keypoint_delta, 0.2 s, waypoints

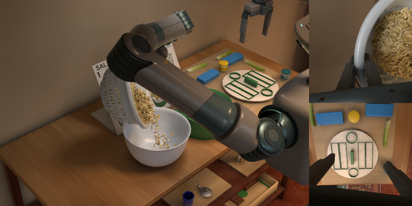R 464 923 1791, 0 100 0, 84 0 54, 128. L -114 775 1282, -80 60 3, 60 80 -1, 21. Base. Camera 1172, 1 59 81, 100 -2 0

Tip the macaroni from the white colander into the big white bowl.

R501500500499499500499499500 L527503498469460501498490501
